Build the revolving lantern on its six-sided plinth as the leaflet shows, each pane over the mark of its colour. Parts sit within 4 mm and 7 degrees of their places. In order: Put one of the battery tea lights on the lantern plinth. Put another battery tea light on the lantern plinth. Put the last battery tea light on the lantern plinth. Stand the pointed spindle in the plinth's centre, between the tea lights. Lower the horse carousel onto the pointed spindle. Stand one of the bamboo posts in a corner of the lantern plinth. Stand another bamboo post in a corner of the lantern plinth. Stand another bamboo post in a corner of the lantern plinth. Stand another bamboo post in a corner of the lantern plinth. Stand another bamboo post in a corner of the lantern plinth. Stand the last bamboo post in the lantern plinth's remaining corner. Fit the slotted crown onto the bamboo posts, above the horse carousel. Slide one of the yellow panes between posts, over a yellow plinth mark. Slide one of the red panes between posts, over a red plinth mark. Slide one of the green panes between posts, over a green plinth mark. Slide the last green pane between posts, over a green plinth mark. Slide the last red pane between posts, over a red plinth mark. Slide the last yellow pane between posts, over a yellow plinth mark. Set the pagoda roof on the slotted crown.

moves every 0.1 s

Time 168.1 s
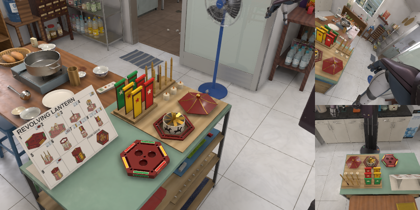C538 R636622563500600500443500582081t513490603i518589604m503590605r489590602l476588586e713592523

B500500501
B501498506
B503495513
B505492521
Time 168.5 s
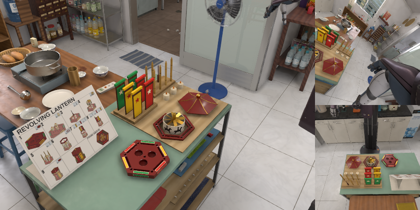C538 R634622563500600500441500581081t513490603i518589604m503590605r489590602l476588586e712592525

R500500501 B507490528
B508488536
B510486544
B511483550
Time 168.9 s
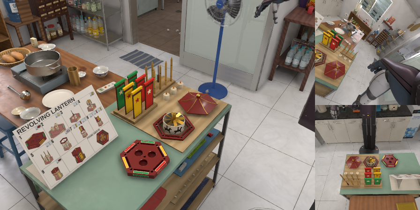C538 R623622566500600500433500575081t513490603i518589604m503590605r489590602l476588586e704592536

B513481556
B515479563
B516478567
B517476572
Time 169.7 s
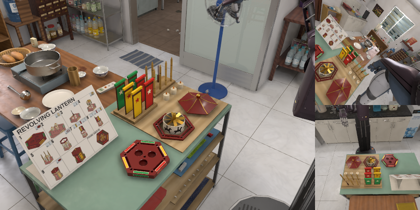C538 R578622563500600500409500542081t513490603i518589604m503590605r489590602l476588586e663592568

B521472585
B521472586
B521472586
B520472585
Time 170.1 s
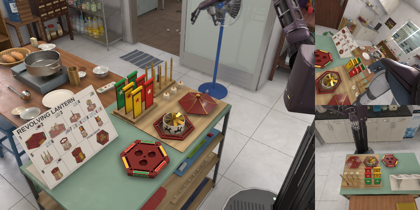C538 R551622552500600500401500517081t513490603i518589604m503590605r489590602l476588586e633592578

B519473582
B519474579
B518475576
B517476573
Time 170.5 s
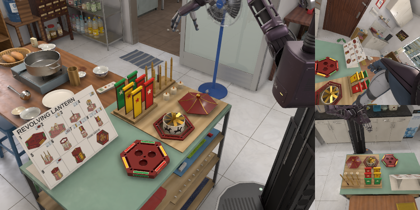C538 R530622536500600500400500494081t513490603i518589604m503590605r489590602l476588586e603592581

B516477569
B515479562
B514481556
B512483551
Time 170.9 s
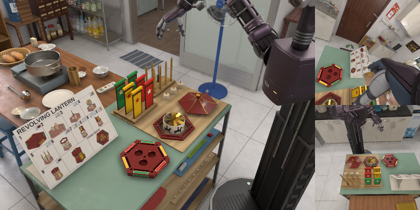C538 R516622520500600500403500475081t513490603i518589604m503590605r489590602l476588586e579592578

B510485544
B508487537
B507489530
B505492523
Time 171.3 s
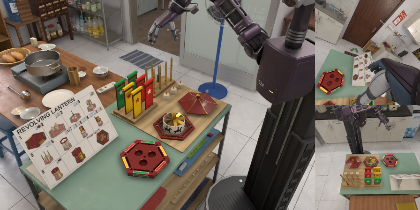C538 R509622509500600500407500464081t513490603i518589604m503590605r489590602l476588586e565592574

B503495515
hold
hold
hold
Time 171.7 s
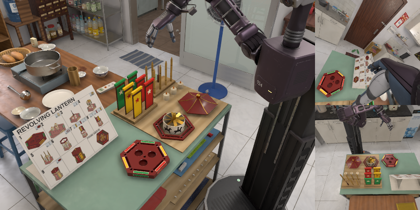C538 R508622507500600500408500461081t513490603i518589604m503590605r489590602l476588586e562592573

hold
hold
hold
hold
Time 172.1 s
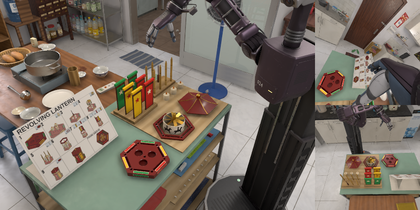C538 R508622507500600500408500461081t513490603i518589604m503590605r489590602l476588586e562592573

hold
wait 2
Ri501500500r500487501l500496502
Ri502500500m501500500r500463494l502476506
Rm502500500r502448471l505452493
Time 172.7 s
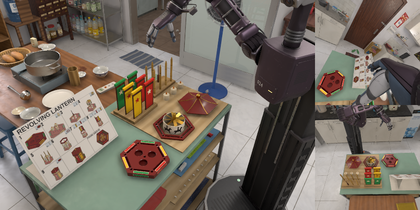C538 R508622507500600500408500461081t513490603i519589604m504590605r489572603l477579590e562592573

Rr502461456l506451469
Rr502485465l504473460
Rr501497485
Rr500500497l500501492
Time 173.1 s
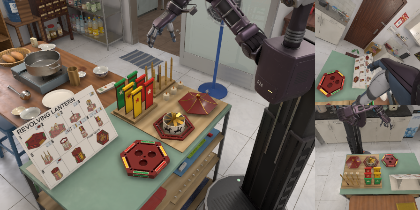C538 R508622507500600500408500461081t513489603i520589604m505590605r492534560l482532553e562592573

Rt500503501i500496501m500496500r500500496l500501497
R500503502500501500500t500510501i500492501m500489500
R499507506500502500500m500495500
R496517514500505500500i500495500m500495500e497515513
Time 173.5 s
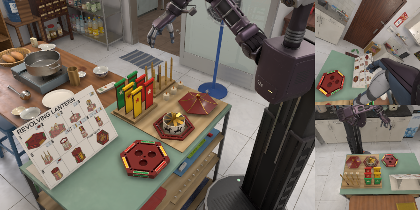C538 R507623508500600500407500463071t513498605i520581605m505582605r492534556l482533550e562593574

R493528522500508500500t500502500i500498500e495524519
R492538528500511500500t500512501i500493501m500491500r500500498l500500499e497528523
R491544532500513500500t500501500i500499500m500498500r500499500l501500500e499530523
R493546532500515500500t500498500m500501500e499534523
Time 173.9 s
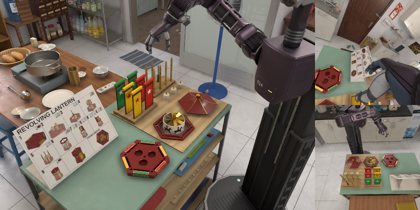C538 R504637519500600499403500476058t513505605i520576606m505576605r492534555l482533550e561603582

R494547533501516500500r500500501
R496546533501517501500
R498547533500518501500
R500548534500519500500
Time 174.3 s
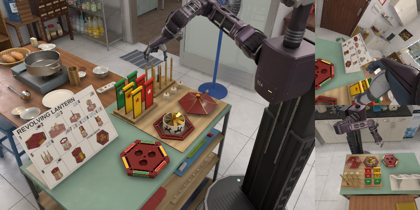C538 R502656532499600499400499499066t513500605i520579605m505579605r492534556l483533550e562617591

R502547534500520500500
R504546534501520500500
R506546534501520500500
R508546535500520500500
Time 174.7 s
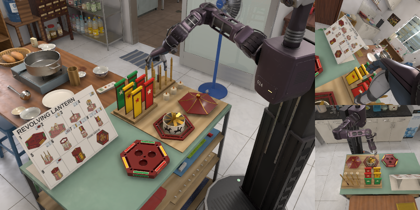C538 R503675547500600500404500526066t513500605i520579605m505579605r492534556l483533550e565629597

R509545535500521500500
R509545535500521500500
R510544535500520500500
R511544535500520500500
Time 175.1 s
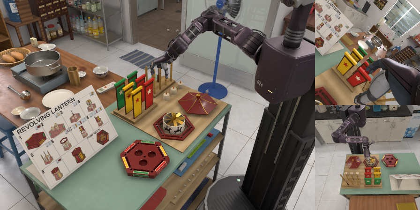C538 R506694561500600499415500553066t513500605i520579605m505579605r492534556l483533550e570639601

R512543535501520500500
R512543535501519500500
R511544536501519500500
R509544536500518500500
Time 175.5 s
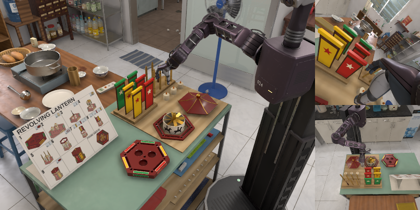C538 R511712576500600500433500574066t513500605i520579605m505579605r492534556l483533550e573643602

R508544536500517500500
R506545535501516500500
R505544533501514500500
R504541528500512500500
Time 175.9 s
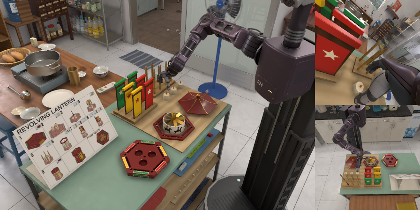C538 R513730591500600500451500587066t513500605i520579605m505579605r492534556l483533550e568643599

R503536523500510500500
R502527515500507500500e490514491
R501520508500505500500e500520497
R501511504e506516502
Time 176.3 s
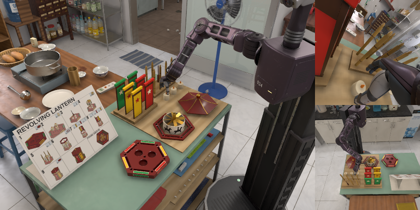C538 R514742598500600500461500592066t513500605i520579605m505579605r492534556l483533550e563647596

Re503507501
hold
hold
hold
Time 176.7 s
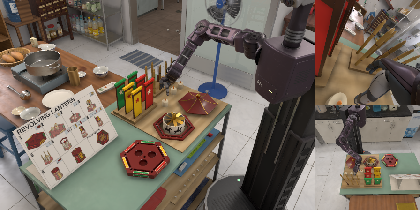C538 R514744598500600500461500592066t513500605i520579605m505579605r492534556l483533550e564649596

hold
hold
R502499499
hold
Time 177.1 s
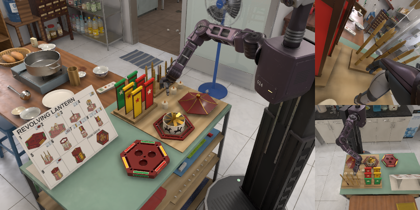C538 R514744598500600500461500592066t513500605i520579605m505579605r492534556l483533550e564649596

hold
hold
R502493494
R503487487
R504485473
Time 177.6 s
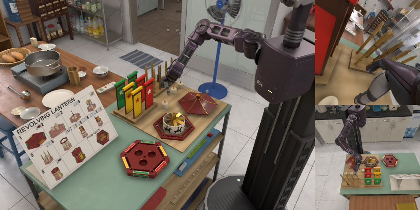C538 R515741596500600500461500592066t513500605i520579605m505579605r492534556l483533550e565648597

R504488462
R500497459
R495506463
R494513474
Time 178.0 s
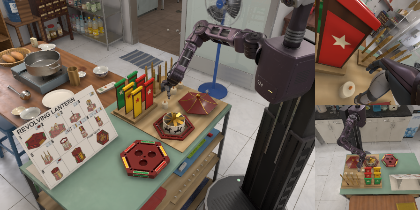C538 R515739582500600500461500592066t513500605i520579605m505579605r492534556l483533550e561650593

R496513486
R499508495
R501503498
hold
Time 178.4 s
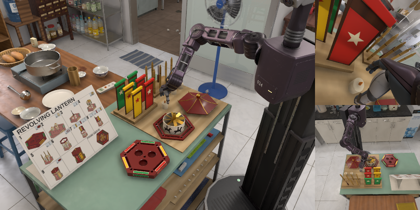C538 R514743578500600500461500592066t513500605i520579605m505579605r492534556l483533550e557652590

hold
hold
R500505500t500503500i500495500m500495500e496501496
R500511500501500500500e493502493
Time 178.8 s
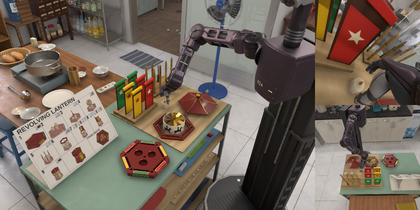C538 R513745578500600500461500592062t513502605i520576605m505576605r492534556l483533550e557652590

R500516500t500503500i500495500m500495500
R500518499t500503500i500495500m500495500
R501516500t500503500i500495500m500495500
R501513499t500503500i500495500m500495500
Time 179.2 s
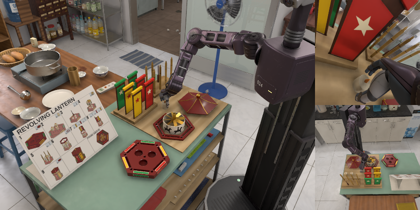C538 R513751579500600501461499592052t513505605i520570605m505570605r492534556l483533550e554655586

Rt500503500i500495500m500495500
R501502499t500503500i500495500m500495500
Rt500503500i500495500m500495500
Rt500504500i500495500m500495500
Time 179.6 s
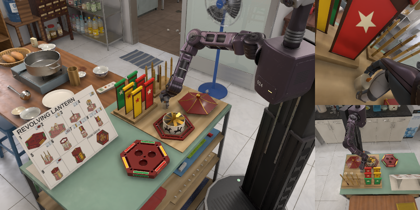C538 R513753578500600501461499592042t513509605i520563605m505564605r492534556l483533550e553656585

Ri500495500m500495500
Rt500504500i500495500m500495500
Rt500505500i500495500m500495500
Rt500505500i500495500m500495500
